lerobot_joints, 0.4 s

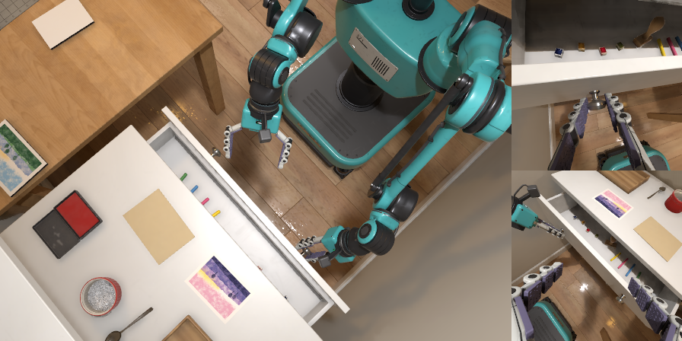R joints -15 21 132 15 57 154, 612 32 895, 48 35 -81, 59 -81 0, 116. L joints 20 52 153 26 69 160, 649 291 700, 47 -26 -84, 1 -95 30, 33. Torso joints 44. Camera 754 186 1933, -12 -13 -98, -74 67 0
{"right_j1.pos": -14.6, "right_j2.pos": 21.5, "right_j3.pos": 131.7, "right_j4.pos": 15.3, "right_j5.pos": 56.6, "right_j6.pos": 153.6, "right_grip.pos": 100, "left_j1.pos": 19.8, "left_j2.pos": 52.2, "left_j3.pos": 153.1, "left_j4.pos": 25.7, "left_j5.pos": 69.0, "left_j6.pos": 160.1, "left_grip.pos": 28, "t1.pos": 44.4}

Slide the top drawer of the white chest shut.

{"right_j1.pos": -14.6, "right_j2.pos": 21.4, "right_j3.pos": 131.8, "right_j4.pos": 15.3, "right_j5.pos": 56.5, "right_j6.pos": 153.5, "right_grip.pos": 100, "left_j1.pos": 17.4, "left_j2.pos": 59.0, "left_j3.pos": 144.1, "left_j4.pos": 26.8, "left_j5.pos": 64.9, "left_j6.pos": 161.6, "left_grip.pos": 0, "t1.pos": 44.4}
